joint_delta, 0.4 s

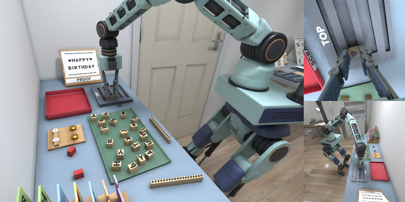R joints -5 59 -43 82 43 58 25, 562 -212 45, -3 0 -100, -96 -29 3, 23. Torso joints 359. Base. Camera 546 547 427, -21 -85 -48, -98 19 9

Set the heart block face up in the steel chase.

R503492509520513478483490 B500500500
